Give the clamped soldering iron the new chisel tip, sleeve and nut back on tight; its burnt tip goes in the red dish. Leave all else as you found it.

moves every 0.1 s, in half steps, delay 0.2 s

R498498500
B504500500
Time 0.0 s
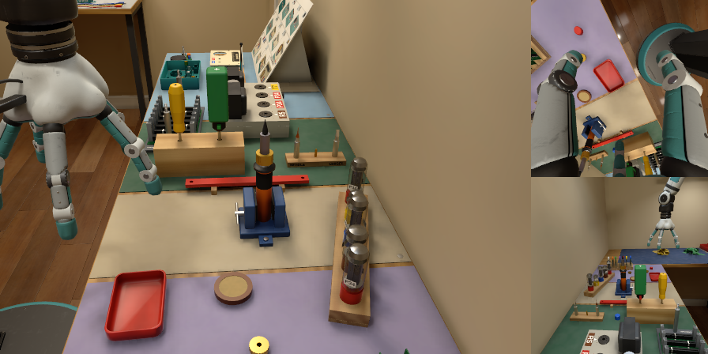C533 R445572357500600500479500598158t500410647i585472647m553573647r447573647l415472647e397425387

B514500500
B525500500
B531500500
B529500500
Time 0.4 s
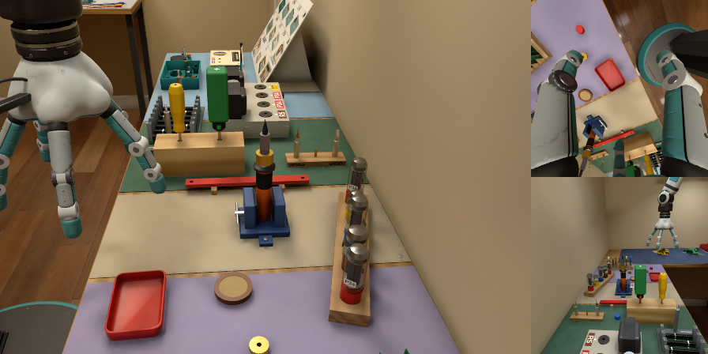C533 R448572358500600500479500598158t500410647i585472647m553573647r447573647l415472647e399425388

B519500500
hold
hold
hold
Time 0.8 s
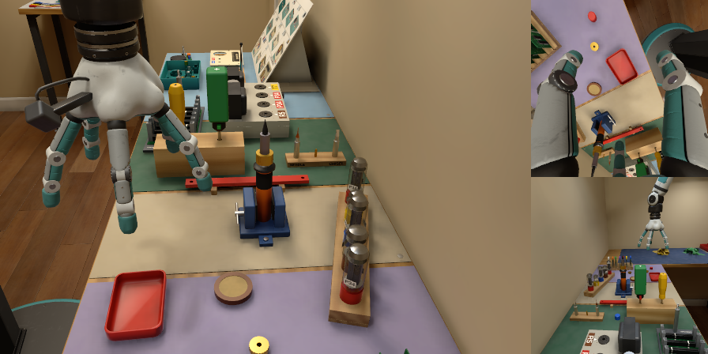C533 R460573360499600500479500598158t500410647i585472647m553573647r447573647l415472647e410425390

hold
hold
hold
hold
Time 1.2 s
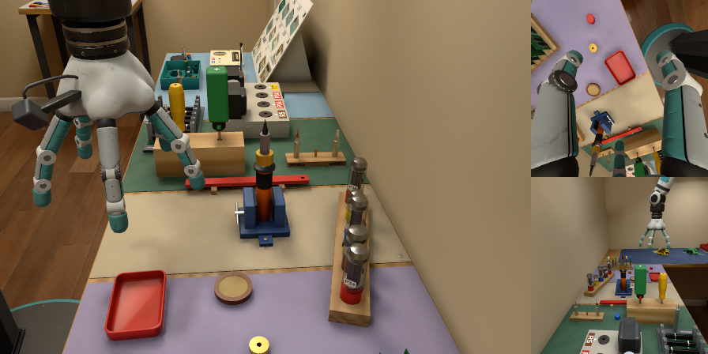C533 R458572360500600500479500598158t500410647i585472647m553573647r447573647l415472647e410425390

hold
hold
R510488516500520500500t500503500i497501500m498498500r502498500l503501500
R526476532500544500500t500506500i494502500m496495500r504495500l506502500
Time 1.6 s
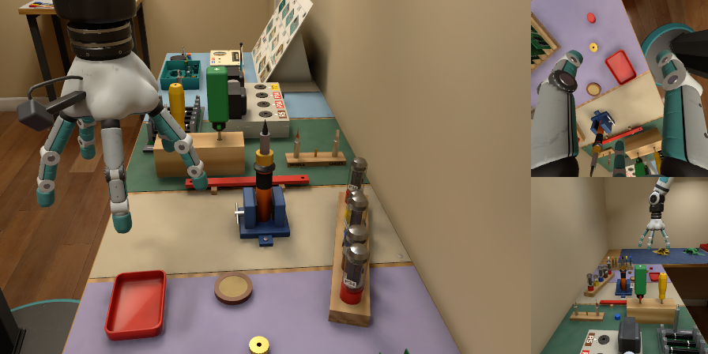C533 R459572360500600500479500598158t500410647i585472647m553573647r447573647l415472647e410425390

R538470544500566500500t500509500i491503500m495492500r505492500l509503500
R543470550500580500500t500510500i490503500m494492500r506492500l510503500
R545472553500586500500t500509500i490503500m494491500r506491500l510503500
R543478552500588498500t500507500i490503500m494491500r506491500l510503500
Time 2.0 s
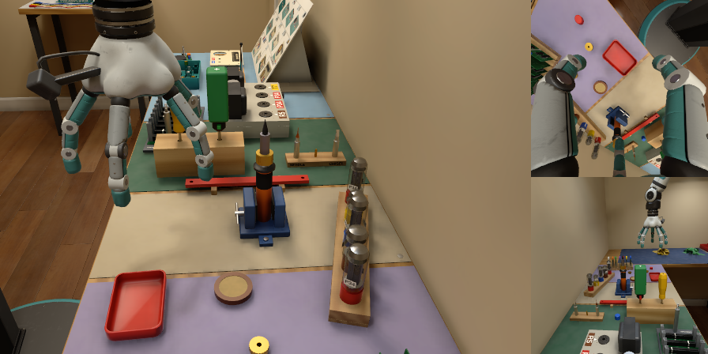C533 R466567368500600500523500597144t500420647i576475647m547565647r453565647l424475647e411424396

R543482550500590498500t500505500i490504500m494491500r506491500l510504500
R543488550500592500500t500505500i490504500m494491500r506491500l510504500
R543492550502592500500t500506500i490504500m493491500r507491500l510504500
R543496550502592498500t500508500i490503500m493491500r507491500l510503500
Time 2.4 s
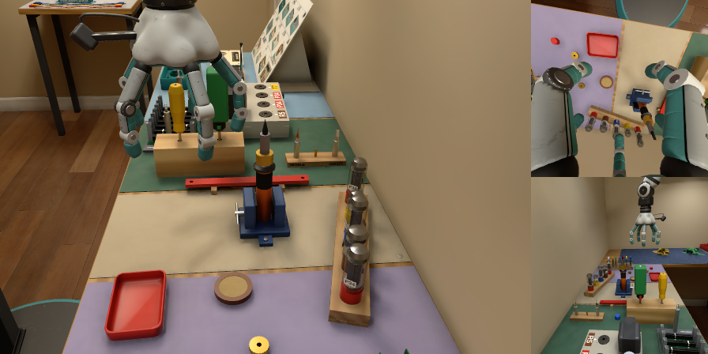C533 R475563378500600500572500569124t500427647i565479647m541555647r459555647l435479647e412423400

R543498550500594498500t500508500i489503500m493491500r507491500l511503500
R543500552500594500500t500509500i489503500m493491500r507491500l511503500
R545500553500594500500t500509500i489503500m493491500r507491500l511503500
R547504555500592500500t500509500i489504500m493491500r507491500l511504500
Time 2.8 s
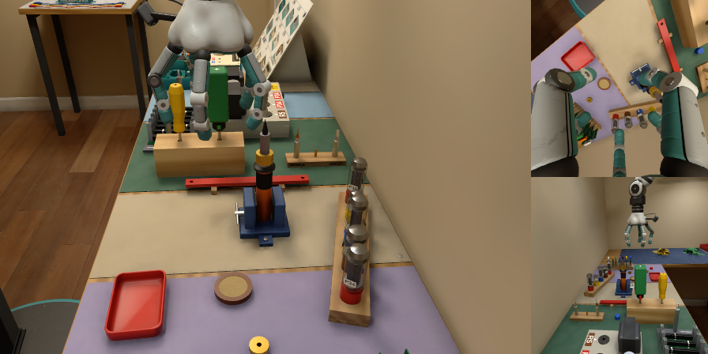C533 R485563389500600500600500508100t500436647i553483647m533545647r467545647l447483647e416425405

R551508557500592498500t500509500i489504500m493490500r507490500l511504500
R547510555502584498500t500509500i488504500m493490500r507490500l512504500
R535508541502560498500t500510500i488504500m493490500r507490500l512504500
R521506525500536498500t500511500i494502500m497495500r504495500l506502500
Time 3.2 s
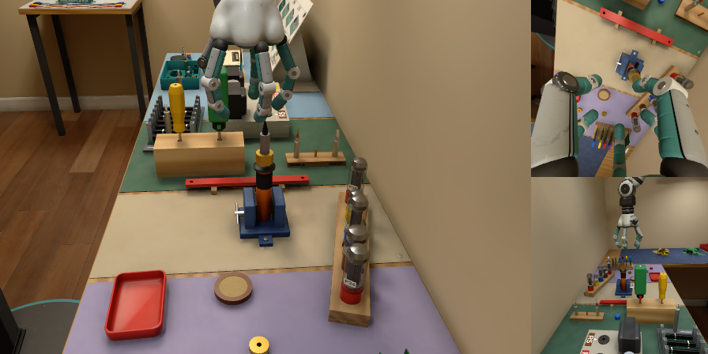C533 R496564401500600499583500444075t500448647i540487647m525534647r475534647l460487647e423430410

R511502512500518500500t500511499i495501499m497496499r503496499l505501499
R503498505500508500500t500511499
R500498502t500506500
Rt500505500
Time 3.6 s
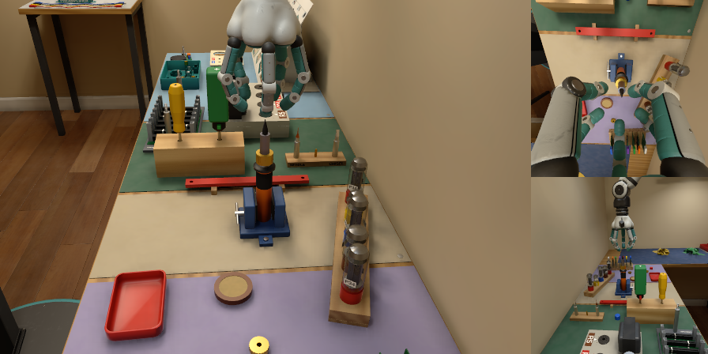C533 R500566406499600500567500426054t500461647i532490647m520527647r481527647l468490647e426433413

Rt500503499i494502498m496495498r504495498l506502498
Rt500501500i501500500m500500501r500500501l499500500
Rt500503499i497501499m498497499r502497499l503501499
Rt500500501i503499501m502503501r498503501l497499501
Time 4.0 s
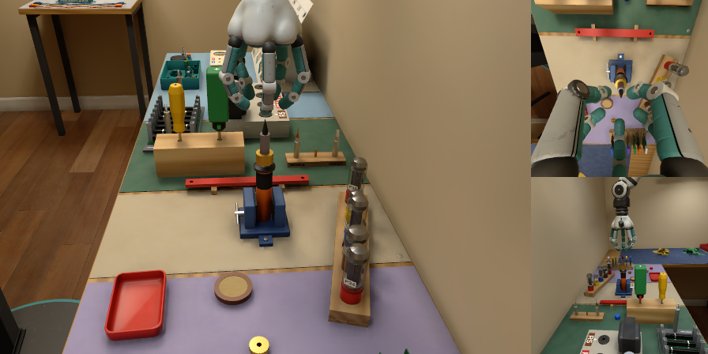C533 R500566406500600500567500426045t500467646i528490646m517524646r483524646l472490646e426433413

R496498497i502500501m501502500r499502500l498500501
hold
R496496497
hold
hold
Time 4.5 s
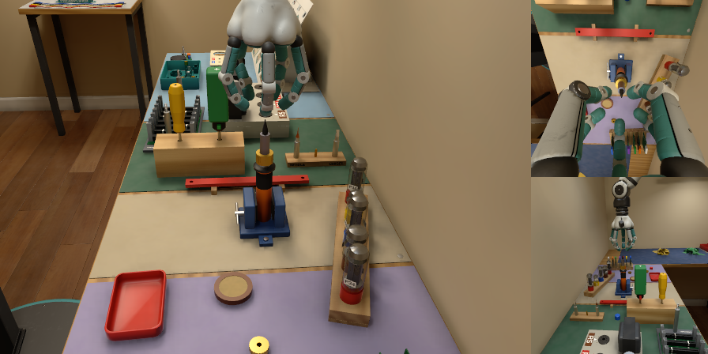C533 R500566406500600500567500426048t500467647i530490646m518526646r482526646l470490646e426433413

R499516504500538500500
R501532508500576500500
R503540508500598500500
R501538506500604498500
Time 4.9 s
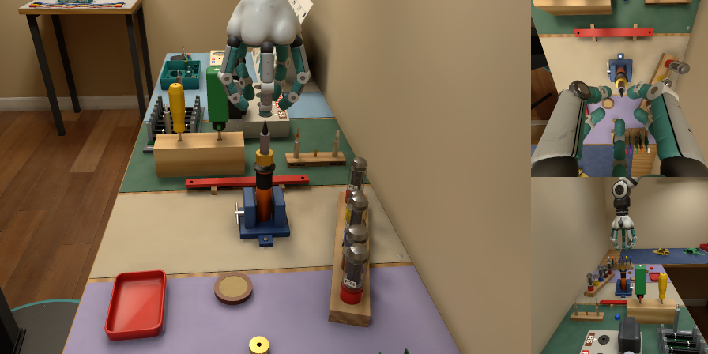C533 R500567406500600500559500419048t500467647i531490647m519526646r482526646l470490647e427433413

R499538504500608498500
R498536502500608498500
R498536500500608500500
R498536498500608500500
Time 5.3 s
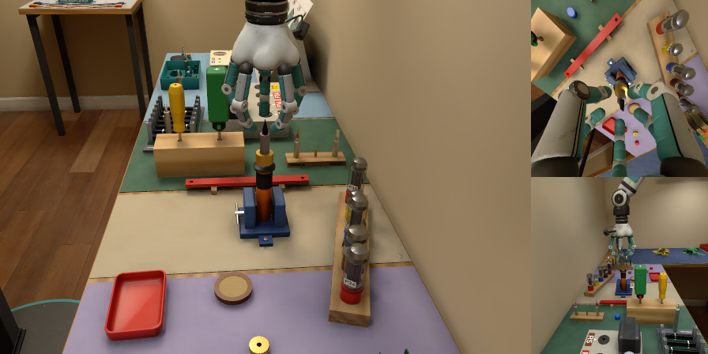C533 R501575408500600500488500401048t500467647i531490647m519526646r482526646l470490647e431438413

R498538498500608500500
R498538500500606498500
R496532499500588498500
R498526500500564500500
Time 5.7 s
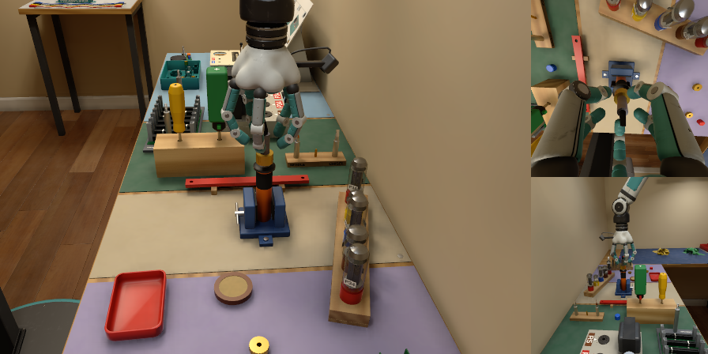C533 R501584408499600500421500438048t500467647i531490647m519526646r482526646l470490647e435443413

R498516500500538500500
R498506500500518500500
R496500499500506500500
hold
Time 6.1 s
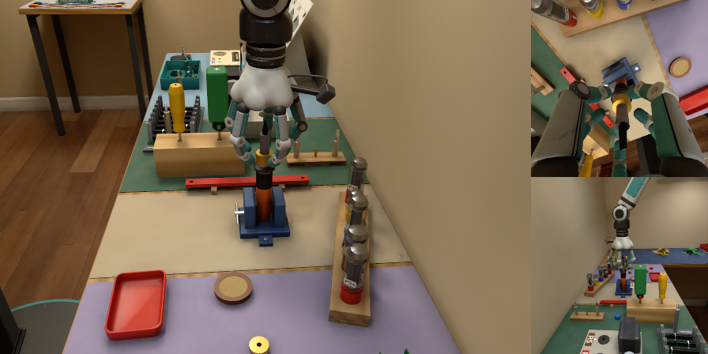C533 R501590408500600500401500484048t500467647i531490647m519526646r482526646l470490647e437447413

hold
hold
R501502494t500504499i497501500m499498500r501498500l503501500
R503504490t500508500i493502500m497495500r503495500l507502500
R503504492t500511500i490503500m495492500r505492500l510503500
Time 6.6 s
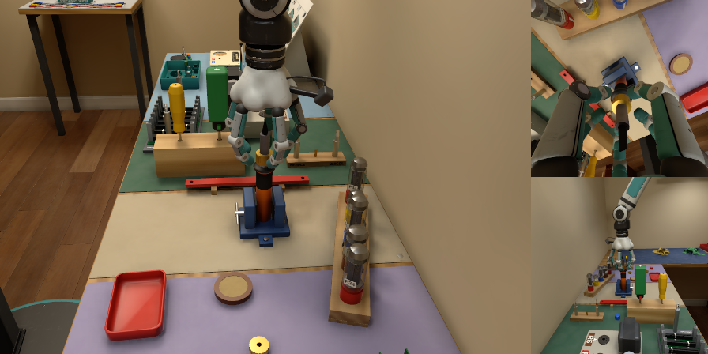C533 R501590408500600500401500486048t500467647i531490647m519526646r482526646l470490647e437447413

Rt500511500i489503500m493491500r507491500l511503500
Rt500505500i495501500m494492500r506492500l505502500
Rt500504500i495502500m497496500r503496500l505502500
Rt500503498i496501498m498497498r502497498l504501498
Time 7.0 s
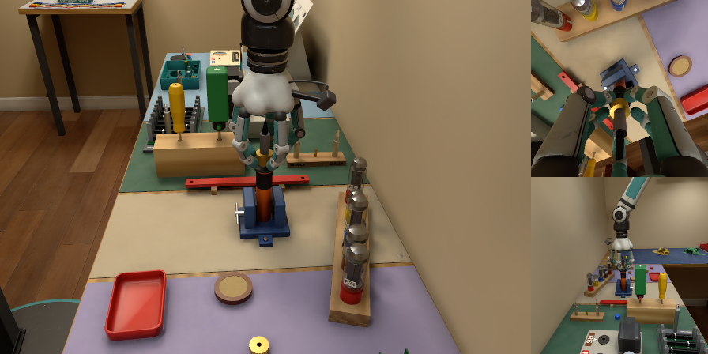C533 R501591407500600500401500486031t500478647i522493647m514520647r486520647l478493647e438448412

Rt500510495i487504493m493490493r507490493l513504493
Rt500515492i480507488m488484488r512483488l520506488
R498496500500498500500t500516491i479507486m487482486r513481486l522507486
R498496500500486500500i479507487m487482487l521507487
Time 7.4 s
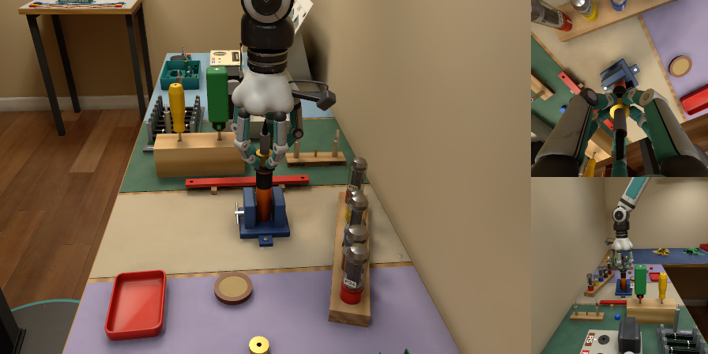C533 R501591407500600500401500486024t500481646i519494646m512517646r488517646l481494646e438448412

R498496500500468500500
R498496500500448498500i480506488r514483487l520508487
R498496500500430498500i480504488m489482488r515483487l520510487
R498494500500410500500i479502488m491480488r517484487l519512487
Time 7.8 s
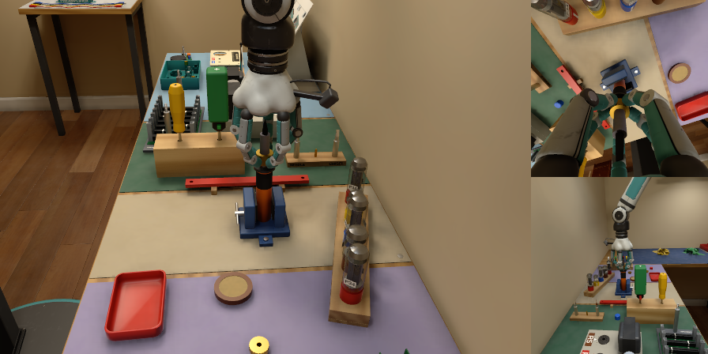C533 R501591407500600500404500471023t500482646i518496646m510517646r486516646l482492646e438448412

R498494500500396500500i478499488m494479488r519487488l518515488
R498496498500390500500i477496488m497477488r521489488l516518488
R498494498500390500500i477495488m498476488r522490488l515519488
R498494498500390500500
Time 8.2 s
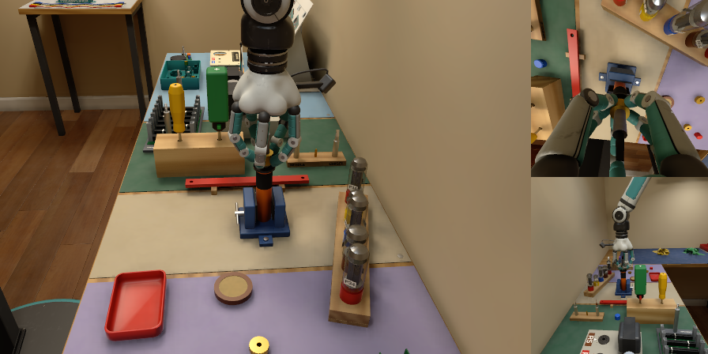C533 R501591407500600500443500418023t500482646i519499646m506520645r484513646l484490646e438448412

R501496496500390498500i477503486m491479487r516486487l518512487
R501496496500390498500i480508487m486483487r510481488l519505488
R503494496500390500500i483513489m482488489r506479489l520499489
R502494498500390500500i485515490m480490489r504479489l521496489
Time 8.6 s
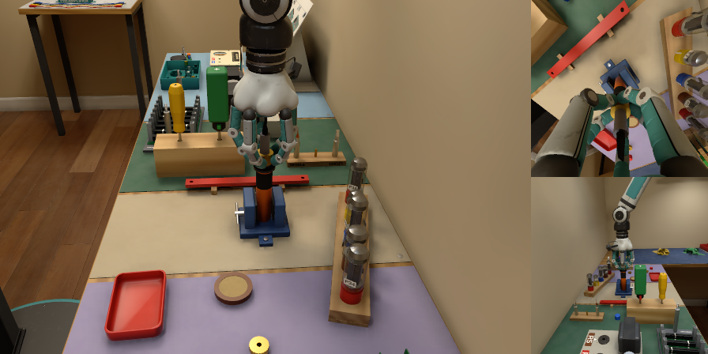C533 R501591407500600500519500402023t500482646i514487645m518510645r495520645l481502645e438448412

R502494498500390498500i485516489m480490489r505479488l522496488
R500494498500390498500
R501496496500390500500
R501496496500390500500m486486488r512481487l523504486
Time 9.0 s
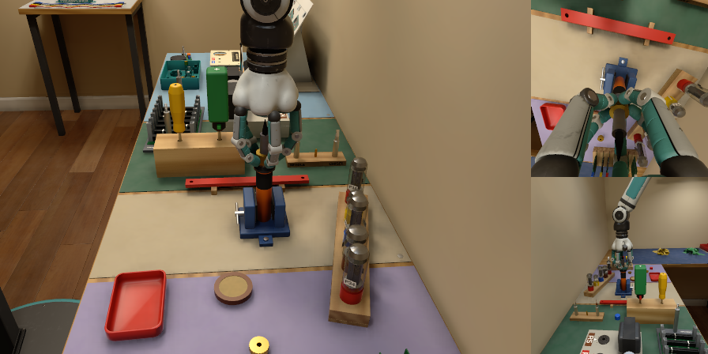C533 R501591407500600500584500446023t500481646i516491646m513514646r489517646l481496646e438448412

R501496496500390498500m489484488r513482487l522507486
R501496496500390498500i482507488r514483487l521509486
R501494496500390498500
R502494498500390500500
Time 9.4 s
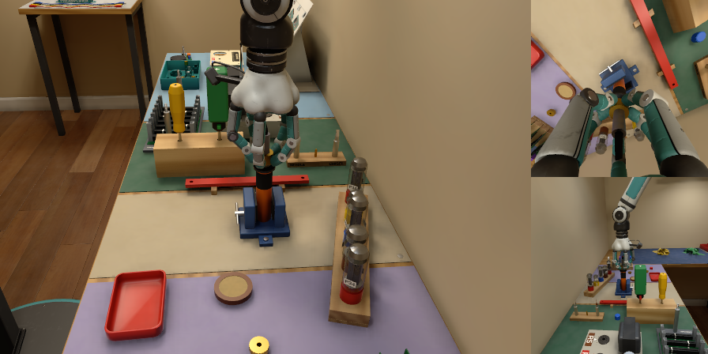C533 R501591407500600500597500523023t500481646i517495646m510516646r487516646l482492646e438448412

R502496498500390500500
R502496498500390498500
R502494498500390498500
R502494500500390498500m488483488l521508487
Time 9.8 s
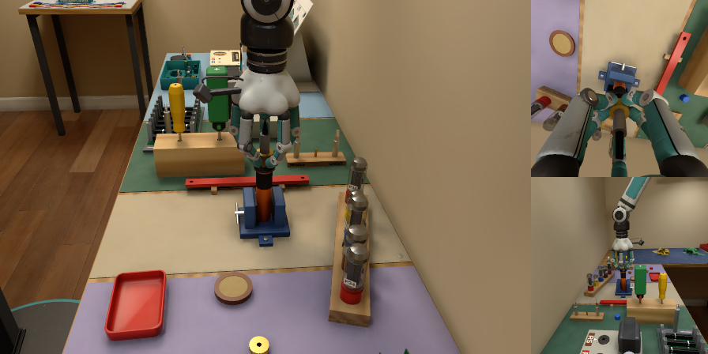C533 R501591407499600500551500586023t500481646i518494646m511516646r488516646l482493646e438448412

R502496500500390500500
R500494500500390500500
R500494500500390498500
R500496500500390498500
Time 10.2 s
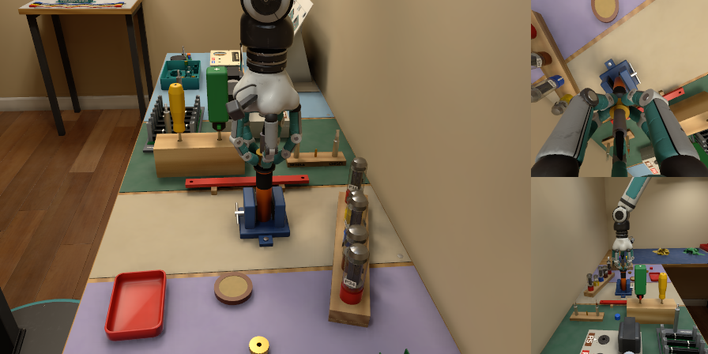C533 R501591406499600500473500596023t500482646i518494646m511516646r488516646l482493646e438448412

R500494500500394500500
R500494500500412500500
R500496500500434500500l521509487
R498494500500464500500
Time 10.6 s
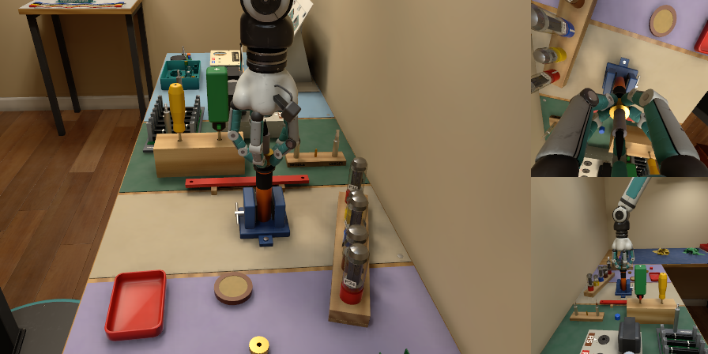C533 R501591406500600500413500549023t500482646i518494646m511516646r488517646l482493646e438448412

hold
hold
Rt500512494i486505492m491487492r510486491l516506491
R498496502t500504498i495502497m497495497r503495497l506502497
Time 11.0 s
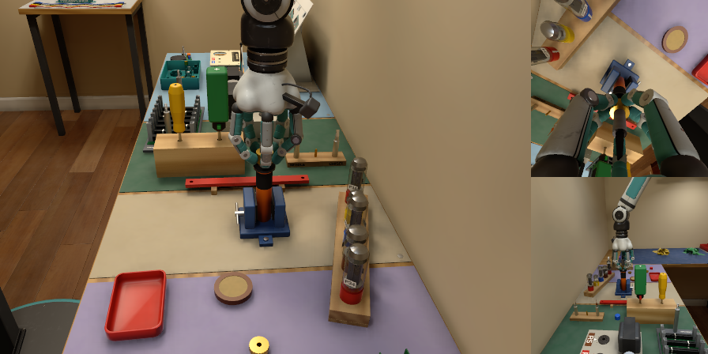C533 R501591406500600500404500529023t500482646i517494646m511516646r488517646l481494646e438448412

Rt500499500i501500500m500501500r499500500l499500500
hold
R498496500t500499500m500500499r500501500
Ri500500499m500500499l500500499
Rt500497499i502500499m501502499r499502499l497499499
R498498500i503499499m502502499r498502499
Rl497499500
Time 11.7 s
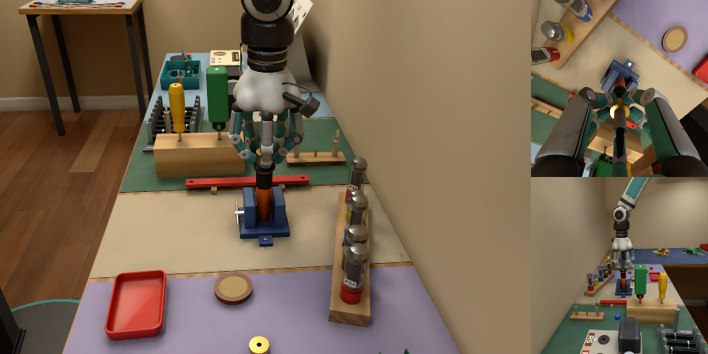C533 R501591407500600500404500529028t500479646i520493646m513518646r487519647l480493647e438448412

Rt500498501i502499501m501501501
R498498500500504500500i502500501r500500501
R498498500500526500500t500498501l499500501
R498498500500554500500
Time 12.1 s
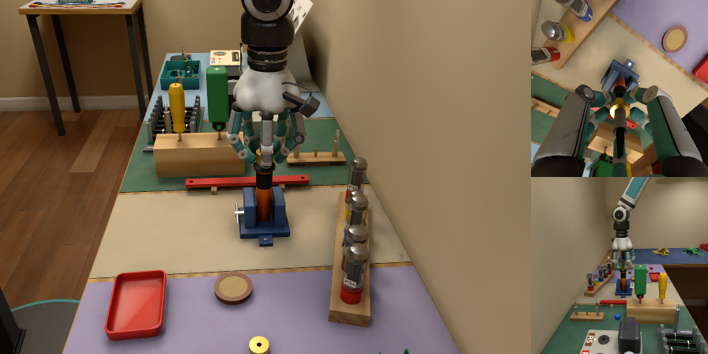C533 R501590407500600500404500529033t500477646i522493645m514520645r485521646l477492646e438448412

R498498500500582500500
R498498500500600500500
R498498498500608498500
R498498498500608498500
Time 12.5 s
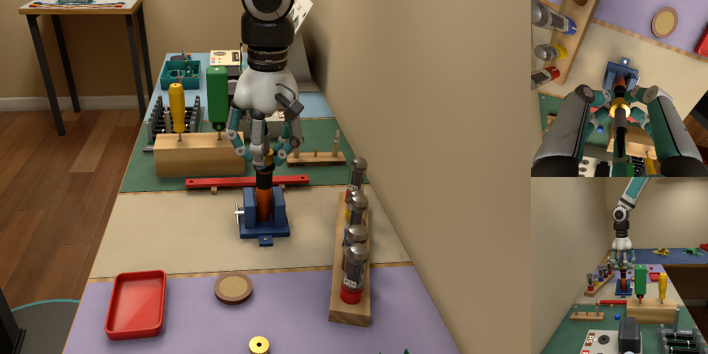C533 R501590407500600500421500561034t500475647i523493646m515520646r485520647l476492647e438448412

R498498500500610500500
R498500500500610500500
R498500500500610500500
R498498500500608500500
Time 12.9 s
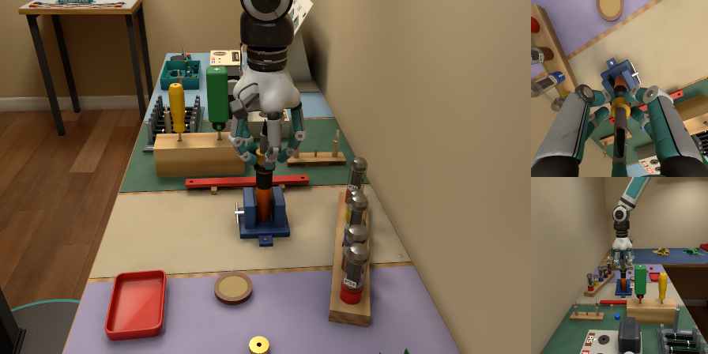C533 R501590407500600500488500599034t500475647i524493646m515520646r485520647l476492647e438448412

R498498500500608500500
R498498500500610500500
R498498500500610500500
R498498500500610500500
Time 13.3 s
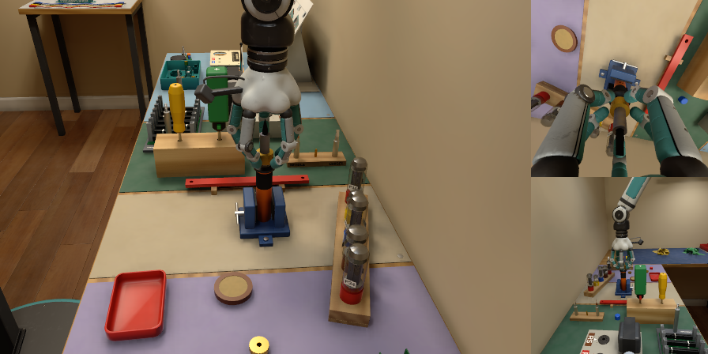C533 R501591407500600500563500578034t500475647i524493646m515520646r485520647l476492647e438448412

R498498498500610498500
R498498498500610498500
R498498500500608500500
R498498500502608500500
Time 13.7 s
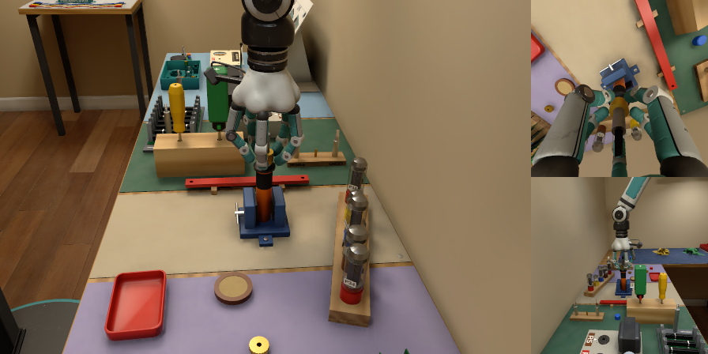C533 R501591407500600500600500508034t500475647i524493646m515520646r485520647l476492647e438448412

R498498500500610500500
R498498498500610500500
R498498500500610500500
R498498500500610498500
